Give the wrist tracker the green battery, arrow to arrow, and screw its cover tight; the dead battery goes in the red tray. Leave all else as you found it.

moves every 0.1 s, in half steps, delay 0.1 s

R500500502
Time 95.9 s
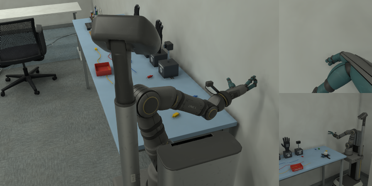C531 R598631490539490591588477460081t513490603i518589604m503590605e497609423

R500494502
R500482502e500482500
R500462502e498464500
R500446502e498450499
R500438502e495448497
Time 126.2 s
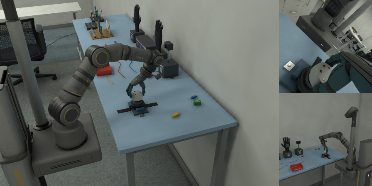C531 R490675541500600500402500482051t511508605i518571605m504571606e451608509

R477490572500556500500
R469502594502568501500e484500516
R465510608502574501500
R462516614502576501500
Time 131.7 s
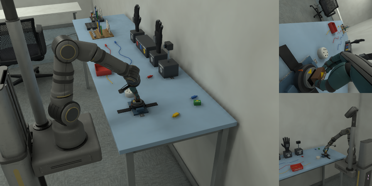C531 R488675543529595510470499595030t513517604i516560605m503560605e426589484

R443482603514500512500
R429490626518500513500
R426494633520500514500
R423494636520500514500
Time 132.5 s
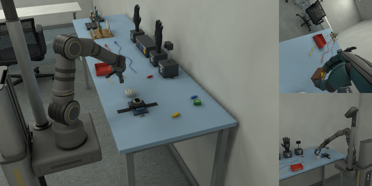C531 R464672586517595527472478593030t513517604i516560605m503560605e427591496

R419506641507504504500
R419508641506504499500
R419508641503506497500
R421510642499506494500
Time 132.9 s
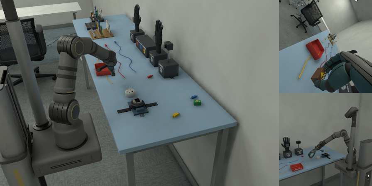C531 R450674610517594529474476593030t513517604i516560605m503560605e426597509

R421512642498506493500t502533487
R422512644498508493500e422584607
R425512638498508490500e410602602
R426508626498506490500e416616592
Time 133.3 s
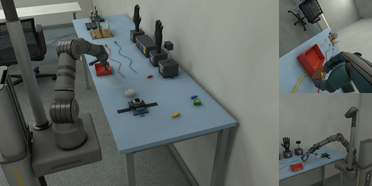C531 R437676634521594526477479595030t512517604i516560605m503560605e415610527

R436506605498504490500
R450506578499504492500
R466506550
hold
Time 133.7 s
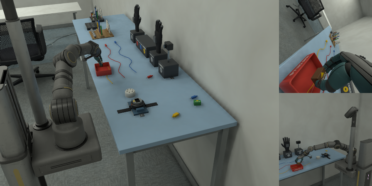C531 R428677649526594524479481596030t512517604i516560605m503560605e407627537

R495500509
hold
hold
hold
R501498498
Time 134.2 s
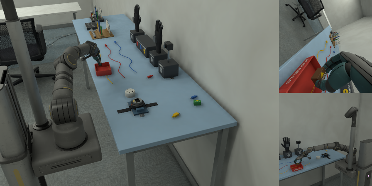C531 R427678650526593524479481596030t512517604i516560605m503560605e407629538

hold
R501506498
R501520498
R501536498
R503548497
R503550497t502533487
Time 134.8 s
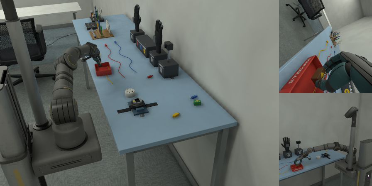C531 R427682650526593524479481596030t512517604i516560605m503560605e407630538

R501544498
R501532498t500517496i501488497m501494498
R501520498t501500500i500500501m500499500
Rt501499500i500501500m500501500
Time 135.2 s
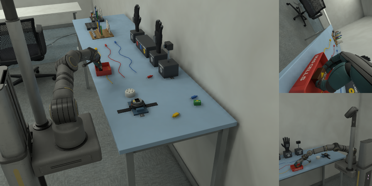C531 R427689650526593524479481596031t511517604i517560605m503560605e408632539

Rt501499500i499502500m500502500
Rt501499500i499502500m500502500
Rt501498500i500503500m500502500
Rt501492500i500508500m500508500
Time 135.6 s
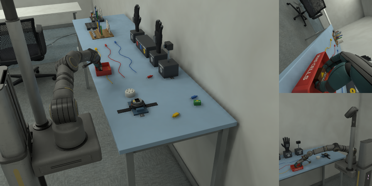C531 R427690650526593524479481596035t512515604i516563606m503563605e408632539

Rt501494500i501507500m500507500
Rt500496500i501504500m500504500
Rt500499500
Rt500501500i501499500
